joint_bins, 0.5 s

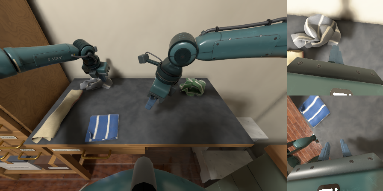R joints 114 31 -106 113 105 -60 8, 409 -24 991, 11 31 -94, 94 -33 0, 34. L joints 98 35 -105 74 -94 61 -147, 643 218 932, 40 -5 -92, -14 -99 -1, 0. Torso joints 357. Base. Head 0 42. Camera 113 0 1291, 74 0 -67, 0 -100 0

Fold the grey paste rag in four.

128 128 128 128 128 128 128 79 120 122 130 113 131 122 111 65 128 128 128 128 128 128
